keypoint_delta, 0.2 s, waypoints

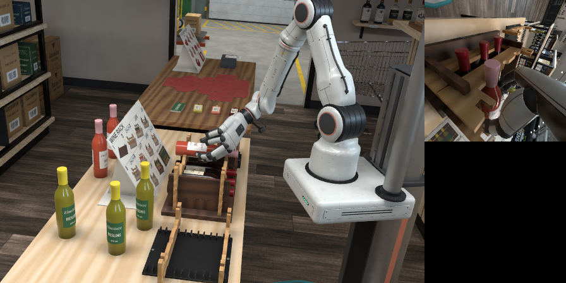R 12 731 1564, -85 47 23, -10 30 -95, 67, tips 21 22 177, 34 110 178, 9 111 178, -14 55 90, -31 56 83. Base. Camera 897, 3 41 91, 100 -6 0

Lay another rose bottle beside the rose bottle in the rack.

R499477493500496508499502492t500496500i500505500m500505500r500501502l501500502 B500500500
